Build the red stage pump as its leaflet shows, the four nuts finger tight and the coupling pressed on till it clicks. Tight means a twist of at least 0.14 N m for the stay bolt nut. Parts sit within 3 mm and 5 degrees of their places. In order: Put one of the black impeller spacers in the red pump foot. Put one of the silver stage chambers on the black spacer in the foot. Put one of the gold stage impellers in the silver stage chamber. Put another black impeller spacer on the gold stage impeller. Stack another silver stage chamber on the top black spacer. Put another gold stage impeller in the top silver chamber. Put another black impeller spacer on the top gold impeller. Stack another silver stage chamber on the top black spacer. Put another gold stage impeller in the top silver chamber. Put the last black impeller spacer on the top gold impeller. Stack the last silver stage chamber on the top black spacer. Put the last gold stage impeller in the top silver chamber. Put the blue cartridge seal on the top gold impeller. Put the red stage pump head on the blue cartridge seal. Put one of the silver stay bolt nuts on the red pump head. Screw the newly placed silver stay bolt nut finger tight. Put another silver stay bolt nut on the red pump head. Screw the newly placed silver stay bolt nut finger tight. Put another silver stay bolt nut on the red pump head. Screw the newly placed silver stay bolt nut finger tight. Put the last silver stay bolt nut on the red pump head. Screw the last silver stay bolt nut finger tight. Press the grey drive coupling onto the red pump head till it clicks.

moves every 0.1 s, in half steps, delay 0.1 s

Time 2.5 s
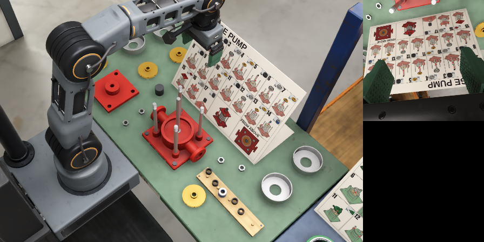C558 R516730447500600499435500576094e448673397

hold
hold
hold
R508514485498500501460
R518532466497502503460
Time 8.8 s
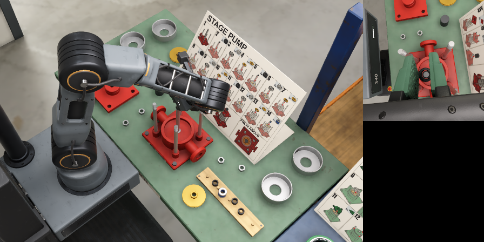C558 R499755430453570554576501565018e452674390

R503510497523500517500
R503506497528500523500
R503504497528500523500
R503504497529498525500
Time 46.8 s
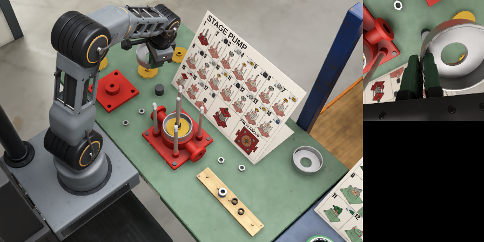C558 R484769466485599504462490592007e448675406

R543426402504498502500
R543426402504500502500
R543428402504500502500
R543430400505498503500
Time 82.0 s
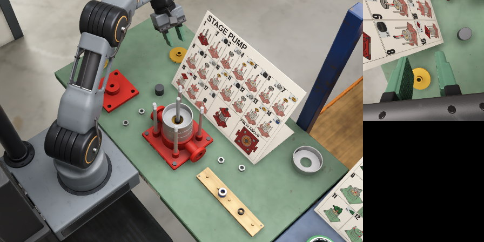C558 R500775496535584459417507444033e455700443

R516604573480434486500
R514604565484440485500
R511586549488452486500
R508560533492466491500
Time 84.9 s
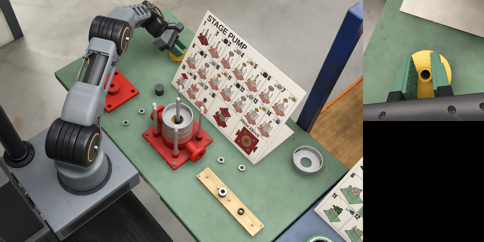C558 R505808515567570476466500406022e453727459

R469420437500524500500
R466412424498528501500
R466410418498528501500
R469412416500524500500
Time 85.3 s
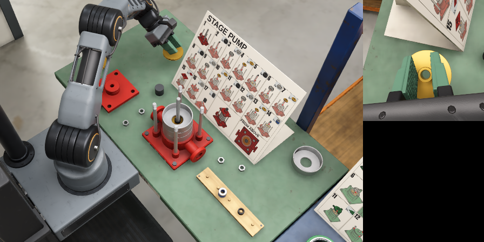C558 R498791501562570465451500413022e450710452

R474412414500518500500
R482414409498510501500
R490418406
R499424403498496501500
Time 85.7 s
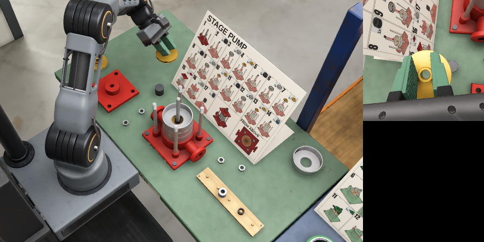C558 R494772483558570459442501418022e447691437

R507428401499490498500
R513434396499492498500
R516442393
R519452388498508501500
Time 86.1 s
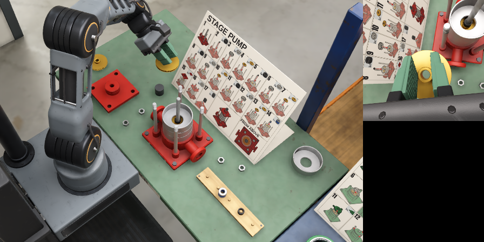C558 R496757461560570462447501415022e442677414

R523460385500520500500
R524470384500528500500
R524478387497534500500
R518494413497532500500
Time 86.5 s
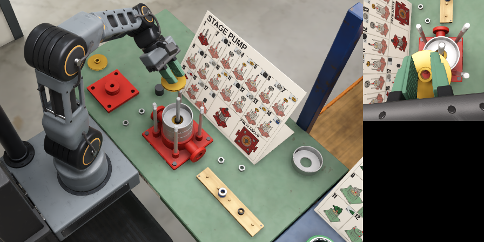C558 R501750436553571454434500425022e438672396

R511508448500524500500
R506508476
R503502492499504498500
hold
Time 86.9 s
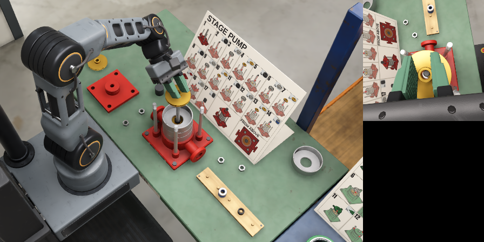C558 R503750425546570446424500435022e437672392

hold
R500508500
R500518500
R501522502
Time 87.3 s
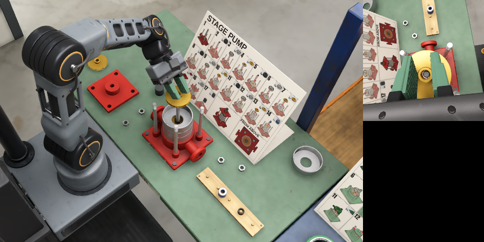C558 R503752425547570446424500435022e437672393

R501522502
R500522500495500497500
R498518501489500491500
R498512501481500484500
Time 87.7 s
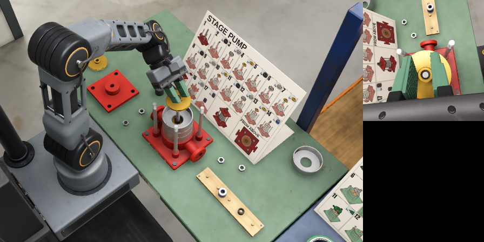C558 R503757426548567444424500435022e440672396

R498504501475500480500
R497502503472500477500
R498502504472500477500
R498502504473500478500
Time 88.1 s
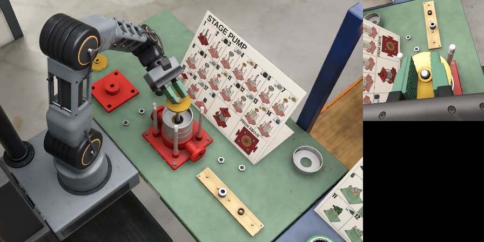C558 R503758426557548433424500435022e443674404

R498504504473500478500
R498504504472500477500
R498504504472500477500
R497504503475500477500
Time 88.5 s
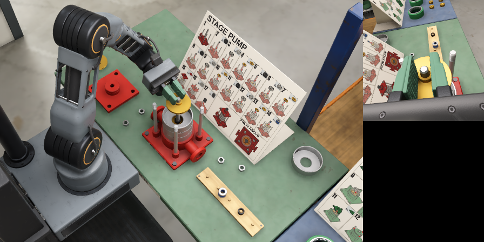C558 R502758427564522426424500435020e447679416

R497506503476502478500
R498518501481502484500
R500536500491500492500
R500556500
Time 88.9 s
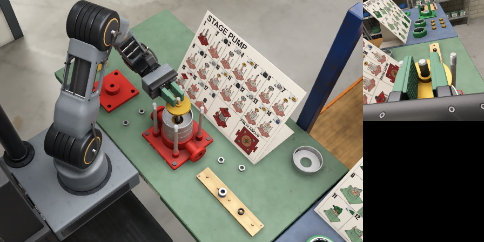C558 R501762428565502424424500435020e452685427

R500568500
R501558502
R501540502
R500520500500500500500
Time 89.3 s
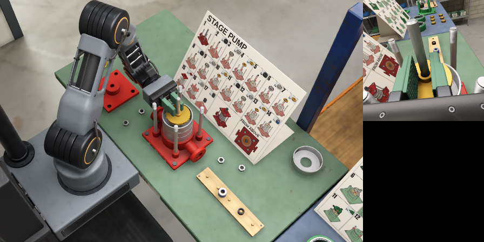C558 R501774428565501424424500435020e456694436

hold
hold
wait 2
R500500500500500500510
R500500500500500500509
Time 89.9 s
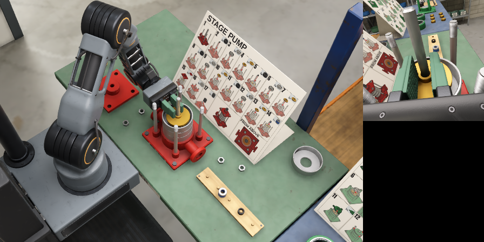C558 R501776428565501424424500435020e457696438

hold
hold
hold
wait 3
R492480509501500502500
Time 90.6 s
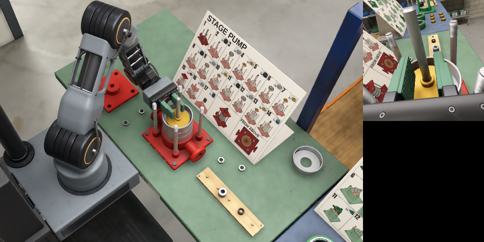C558 R501776428565501424424500435029e457696438

R481456521505500503500
R470430529516506513500
R459414532528514523531
R445420529545532530500
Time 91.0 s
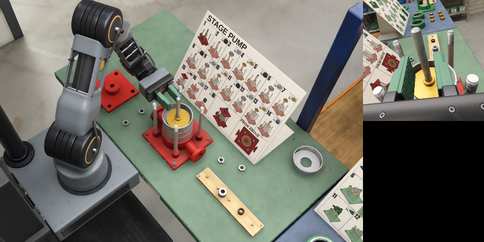C558 R497767432563508423423500436029e451688432

R434434525554550532500
R432446525559558528500
R430454523561562521500
R432456525564564513500
